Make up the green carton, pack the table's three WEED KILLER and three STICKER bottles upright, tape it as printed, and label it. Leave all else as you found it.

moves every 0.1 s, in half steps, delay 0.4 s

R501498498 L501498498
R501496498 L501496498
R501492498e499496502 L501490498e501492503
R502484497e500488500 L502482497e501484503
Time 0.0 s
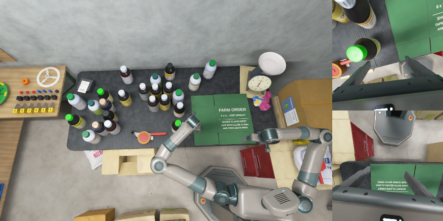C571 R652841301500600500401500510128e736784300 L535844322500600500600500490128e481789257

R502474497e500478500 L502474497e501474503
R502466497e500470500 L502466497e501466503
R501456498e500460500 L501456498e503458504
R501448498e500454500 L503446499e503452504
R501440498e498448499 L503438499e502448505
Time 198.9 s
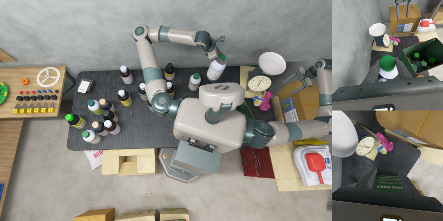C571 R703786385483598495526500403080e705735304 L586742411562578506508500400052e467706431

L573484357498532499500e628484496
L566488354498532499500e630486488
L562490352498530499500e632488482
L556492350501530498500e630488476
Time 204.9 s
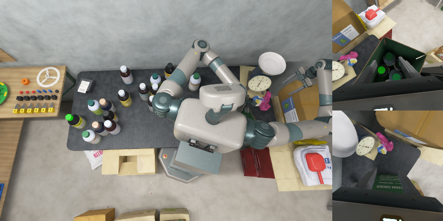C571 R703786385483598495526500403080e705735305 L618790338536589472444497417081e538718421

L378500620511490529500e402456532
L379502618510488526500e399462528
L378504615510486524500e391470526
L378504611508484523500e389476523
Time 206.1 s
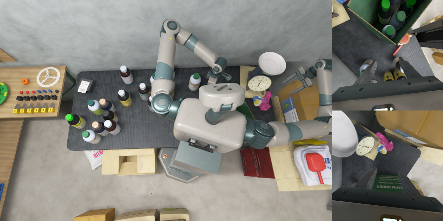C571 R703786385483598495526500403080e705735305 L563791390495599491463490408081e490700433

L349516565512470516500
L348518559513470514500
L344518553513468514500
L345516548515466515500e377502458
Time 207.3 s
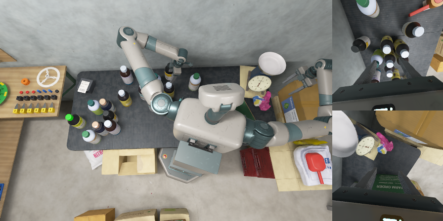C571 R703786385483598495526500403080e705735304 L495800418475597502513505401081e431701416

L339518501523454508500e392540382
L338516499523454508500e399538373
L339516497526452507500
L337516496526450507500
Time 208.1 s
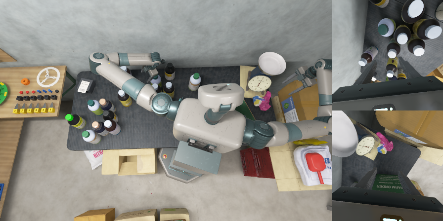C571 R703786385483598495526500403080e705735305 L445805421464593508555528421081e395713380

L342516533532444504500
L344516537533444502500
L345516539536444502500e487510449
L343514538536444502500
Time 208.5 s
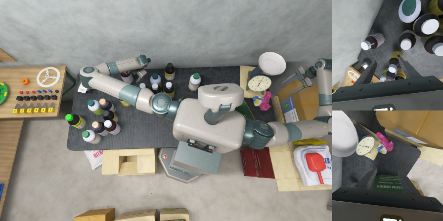C571 R702786385483598495526500403080e705735305 L421808422459591510573539444081e387716363

L345514535538442501500
L343514531539440499500
L344514525541440500500
L344514521542440498500
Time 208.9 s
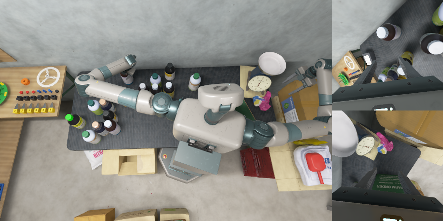C571 R702786385483598495526500403080e705735305 L397811428455588512585547475081e385717354

L346514517542440498500
L348514514543440497500
L351514508543440497500
L354514503546440496500
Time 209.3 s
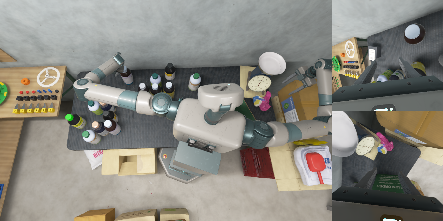C571 R702786385483598495526500403080e705735305 L373814433450586515587548513081e384718350

L356512500546440496500e504494521
L360512497547440494500e507490533
L362512494547442494500e510490540
L364512493547442494500e514494549
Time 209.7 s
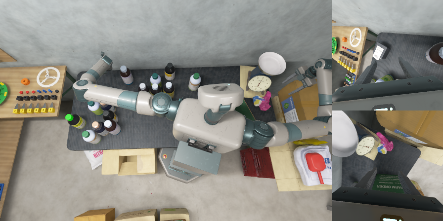C571 R702786385483598495526500403080e705735305 L349816435447583516577540549081e384718350

L365512491547442494500e518506563
L372512490544444495500
L406506496534460496500
L445500499
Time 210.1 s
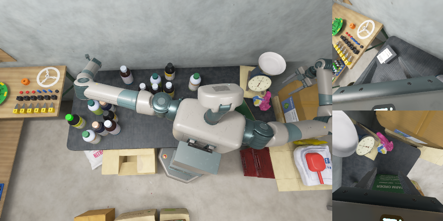C571 R702786385483598495526500403080e705735305 L327819434444581519558522579081e385716355

L478496502510490499500
hold
hold
hold
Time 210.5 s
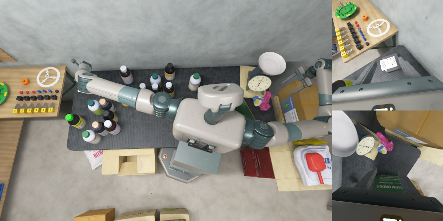C571 R702786385483598495526500403080e705735305 L309821433441578520534502594081e387718363

hold
hold
hold
L505498496
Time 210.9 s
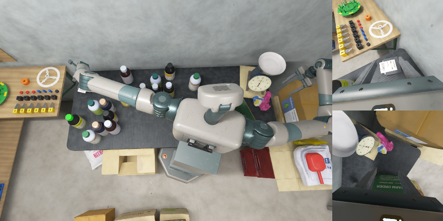C571 R702786385483598495526500403080e705735305 L307821433441578520532499595081e388718364

L506498497
L506496497
hold
hold
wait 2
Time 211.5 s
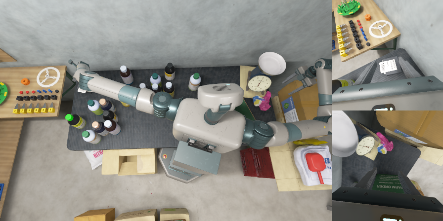C571 R702786385483598495526500403080e705735305 L307821433441578520532500595081e388718363

B495498501
B485495503
B472491507
B459487510
L500492484502500501500 B449483512
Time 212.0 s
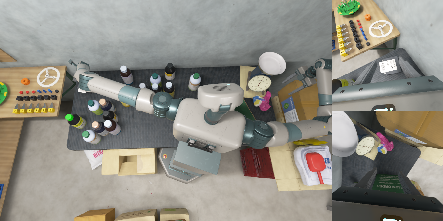C571 R702786385483598495526500403080e705735305 L308821433441578520532500595081e388718363

B442480513
B438479514
B437478514
B440479514
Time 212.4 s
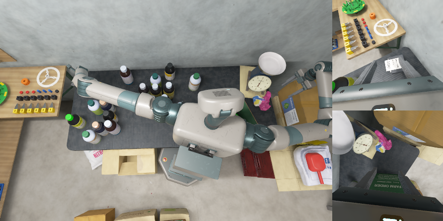C571 R700786376483598494528499404080e705735292 L304821415440578518530500596081e385718342

B445481513
L502498501 B452484512
B462487509
B474491506
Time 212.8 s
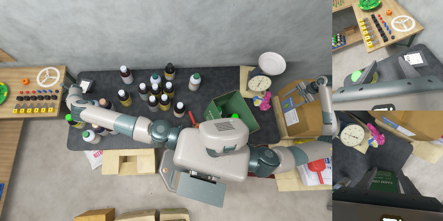C571 R697786354483598494531500405080e705735272 L301821378439578517526499597081e384718310

B487496503
hold
hold
hold
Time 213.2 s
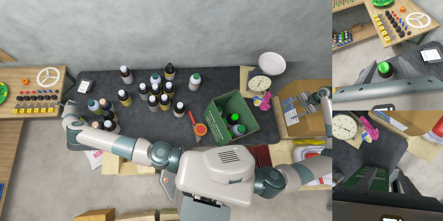C571 R695786339484598494534500406080e706735260 L298821350439578515523499597081e384718288

hold
hold
hold
hold
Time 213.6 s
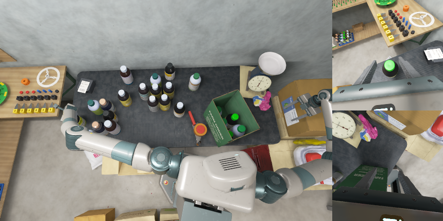C571 R695786339484598494535500406080e706735259 L298821349439578514523500597081e384718287

hold
hold
hold
hold
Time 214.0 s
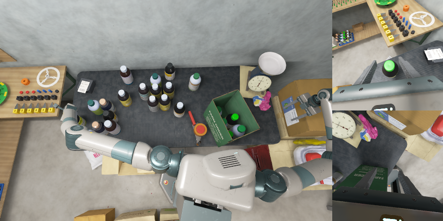C571 R695786338484598494535500406080e706735259 L298821348439578515523500597081e384718287

hold
L497532501
L494564506
L494580510
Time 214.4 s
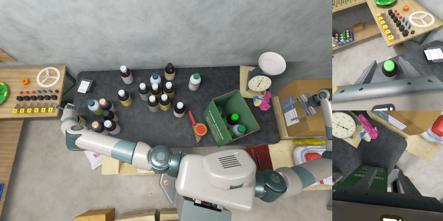C571 R695786339484598494535500406080e706735259 L298821349439578514523500597081e384718287

L495576509
L499566502
L502558497e524562532
L501540494
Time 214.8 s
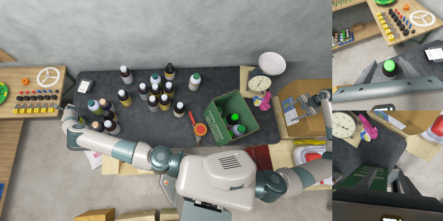C571 R695786338484598494535500406080e706735259 L297827349439578515523500597081e387722295

hold
L502508497
L501500498500500500460
L503498499500500500460
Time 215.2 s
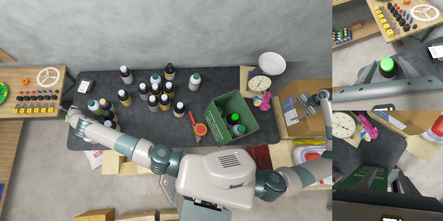C571 R695786339484598494535500406080e706735259 L297837350439578515523500597081e391731301

L503496499500500500460
L503496499500502500490
L503496499500502500490
L503496499500500500490
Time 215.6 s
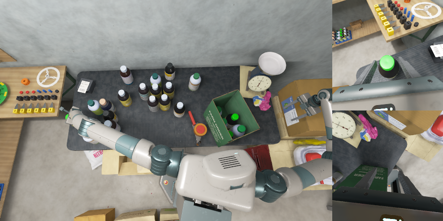C571 R695786339484598494535500406080e706735259 L297839350439578514523500597053e391733302

L504496497500500500500
hold
hold
hold
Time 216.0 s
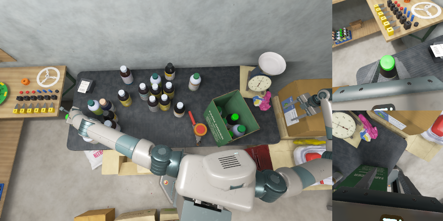C571 R695786339484598494535500406080e706735259 L297840350439578515523500597049e391732302

hold
hold
hold
L503492499
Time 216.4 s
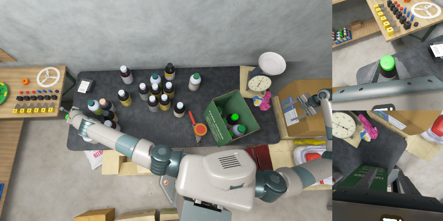C571 R695786339484598494535500406080e706735259 L297839350439578515523500597049e391732302

L503486499
L502480497
L502470497
L501458494e482470471
L499442493
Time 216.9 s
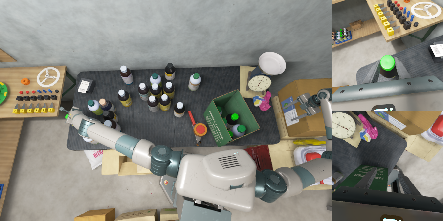C571 R695786339484598494535500406080e706735259 L297839350439578514523500597049e391732302

L501424494
L504398497
L504374497
L504352497
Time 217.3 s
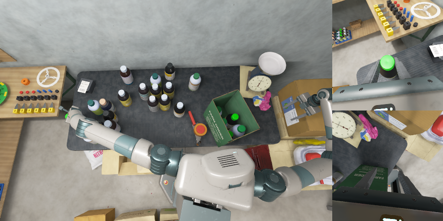C571 R695786339484598494535500406080e706735259 L297836350439578514523500597049e389728298

L504340497
L504332497
L504330497
L505330498
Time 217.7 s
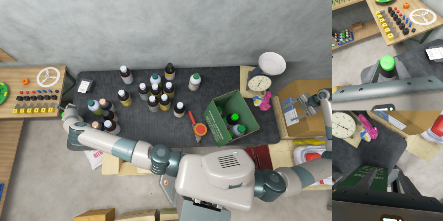C571 R695786339484598494535500406080e706735259 L297821350439578514523500597049e384718288

L511332501
L523338508502504501500
L554360523502508501500
L587388542502514501500
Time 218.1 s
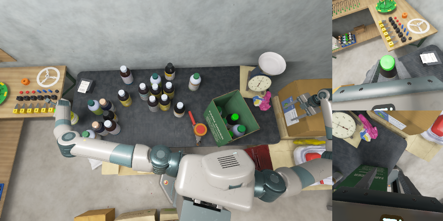C571 R695786339484598494535500406080e706735259 L297797350439578514523500597049e381710274

L616422558502520501500
L635446566502522501500e500496488
L645462568502524501500e499500497
L651470566502524501500e499508506
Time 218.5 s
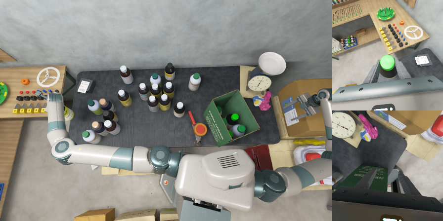C571 R695786339484598494535500406080e706735259 L302776353440578516526500597049e381706267

L652472560502524501500
L656472553502524501500
L657472547500524500500
L660470541500524500500
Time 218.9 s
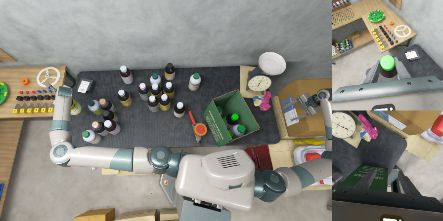C571 R695786339484598494535500406080e706735259 L322770363442578523537500593049e381706265

L662470538500524500500
L663470532500524500500
L664470526501524498500
L664472518501524498500
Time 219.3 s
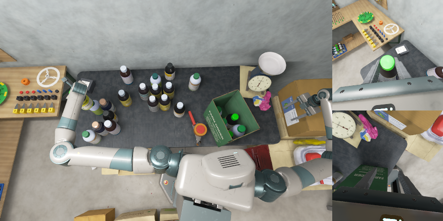C571 R695786339484598494535500406080e706735259 L345767371445578530548500588049e381706266

L666472515502524501500
L667472513502524501500
L667472513502524501500
L666472515500524500500
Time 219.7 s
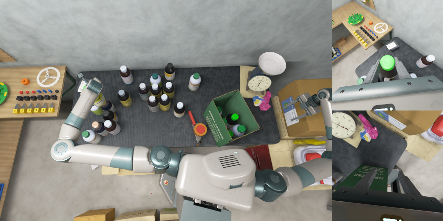C571 R695786339484598494535500406080e706735259 L369763376449578536558500581049e381706269

L665472517500524500500
L665472521500524500500
L663472527501524498500
L662472531501524498500
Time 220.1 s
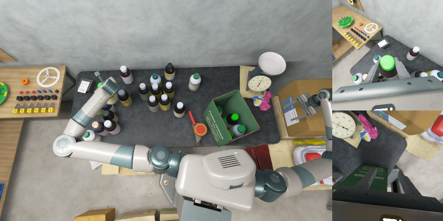C571 R695786339484598494535500406080e706735259 L394760379454578543568500573049e382707276

L660472537501524498500e543524625
L658472540502524501500e552518632
L657470542502524501500e564510636
L658470540502522501500
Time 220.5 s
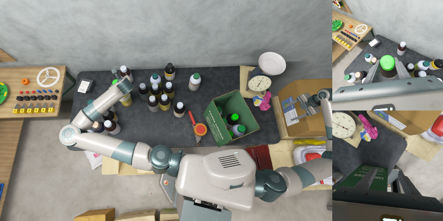C571 R695786339484598494535500406080e706735259 L418757383460578548577500564049e385711291

L659470536502522501500
L660470530502522501500
L660470521502522501500
L661470515502524501500e598496616
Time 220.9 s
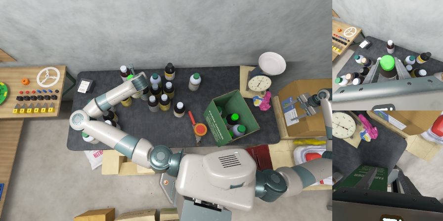C571 R695786339484598494535500406080e706735259 L442754390466578552584500555049e393713311

Re498500508 L662470506501524498500e600492608
Re498500508 L662472501501524498500e602470601
L662472492501522498500e605442591
L662472485502522501500e609414584
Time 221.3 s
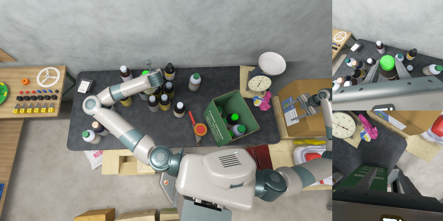C571 R695786339484598494535500406080e706735258 L466751395472578556590500545049e406715329

L660470477502522501500e610398573
L657470469502522501500e612402565
L655470461500522500500e619408557
L652472454500524500500e624414549
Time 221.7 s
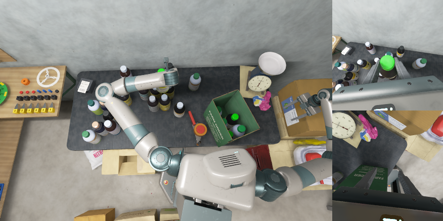C571 R695786339484598494535500406080e706735258 L491749396479578559594500533049e422708344

L650470449500524500500e630432545
L649472443503524499500e631430537
L649474439503522499500e636432531
L649476439501522498500e638440524
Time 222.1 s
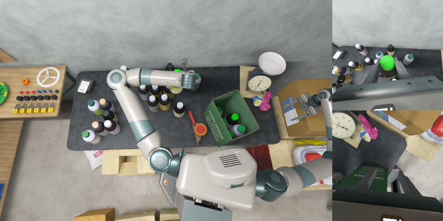C571 R696786339484598494535500406080e706735258 L515745391486578561598500522049e440694354

L649478443500522500500e640456521
L652480450500524500500e639474518
L653484460503524499500e637486513
L655488465503524499500e636492507
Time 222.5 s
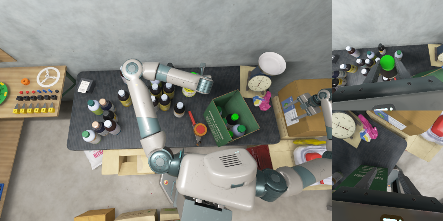C571 R696786339484598494535500406080e706735258 L539743384493578563599500510049e460683359

L656490471501524498500e634498502
L656490471501522498500e633500496
L656490471501522498500e631502491
L656490471503522499500e630504485
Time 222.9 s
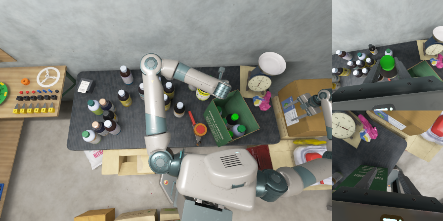C571 R696786339484598494535500406080e706735258 L563741377501578563600501498049e482680361

L656490471503524499500e625506481
L654494471503524499500e621510476
L643510482501520498500e611522477
L624526491501518498500e596532480
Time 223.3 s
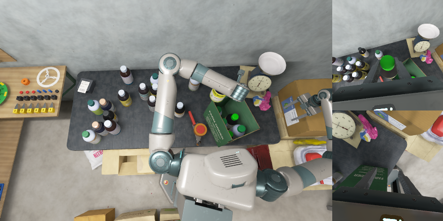C571 R696786339484598494535500406080e706735258 L587741374508578562599501487049e502680361

L583526498e567530487
L543516501e536520493
Le515510497
hold
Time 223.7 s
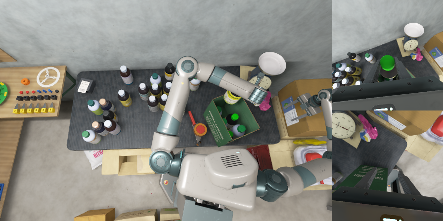C571 R696786338483598494535500406080e706735258 L611743371514578560597501476049e520682357

hold
hold
L498490495503500499500
hold
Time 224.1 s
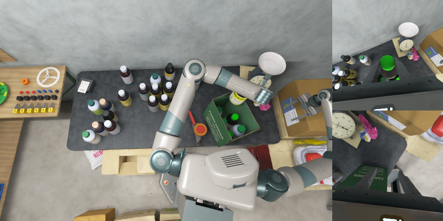C571 R696786339483598494535500406080e706735258 L616746372517578560596500473049e524685356

hold
L495498497
L496532500e504524505
L497574505e509552509
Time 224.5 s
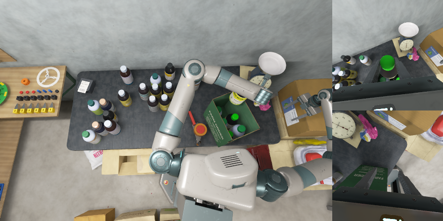C571 R696786339483598494535500406080e706735258 L617746371517578560596500473049e524685356

L498608508501500498500e512572511
L501624510e515584511
L500628509e514582508
L500630504e519586504
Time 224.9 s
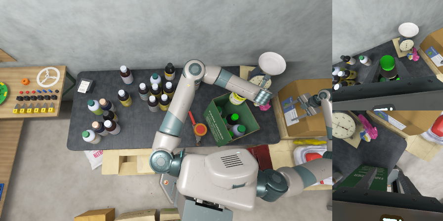C571 R696786338483598494535500406080e706735258 L617751372517578561596500473049e525688357

L497630501503500499500e518588501
L497630498e516588500
L495630497e516590495
Re497500510 L496630495e516592493
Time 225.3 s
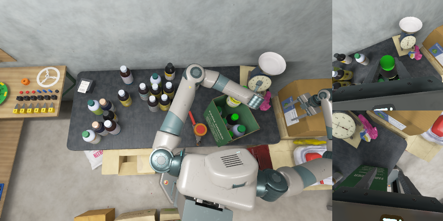C571 R696787339483598494535500406080e706735258 L617772374517578561596500473049e526700359

L496632495e515592490
L497632494e515598485
L497628496e514592483
L497628496e514592478
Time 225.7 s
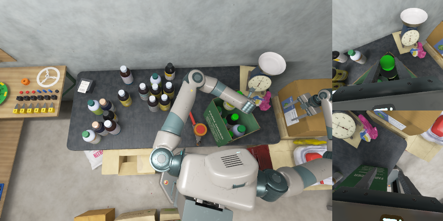C571 R696786339483598494535500406080e706734258 L617793375517577561596500473049e529714358

L496630495e516590475
L497624494e514592471
L497600494e515572474
L497568494e509552480
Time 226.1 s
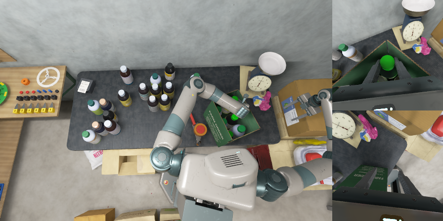C571 R696786339483598494535500406080e706735258 L618815375517577561596500473049e531729356

L496542495e508534486
L496530495e507526488
Le505520491
L498510499500500500525
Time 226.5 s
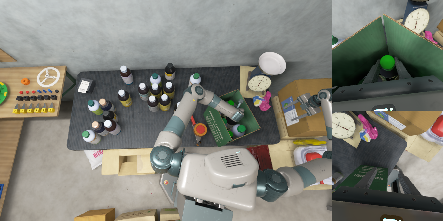C571 R696786339483598494535500406080e706735258 L618833375517577561596500473049e532741352

hold
hold
hold
hold
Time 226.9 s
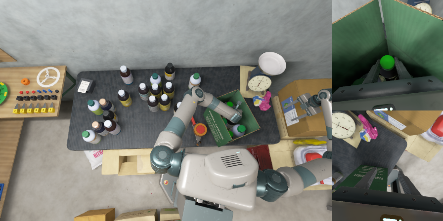C571 R696786339483598494535500406080e706735258 L618837375517577561596500473060e533744351

hold
hold
hold
L498460492e501468510
